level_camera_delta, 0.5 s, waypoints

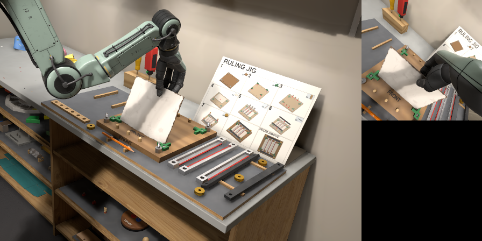R -12 461 1214, -17 98 -13, 51 20 84, 0, tips 20 48 148, 26 70 149, 5 66 150, -16 63 144. Base. Camera 1406, 5 42 91, 99 -12 0

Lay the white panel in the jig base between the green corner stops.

R526536528493505500531t499483501i501517501m500516500r500518501 B500500500
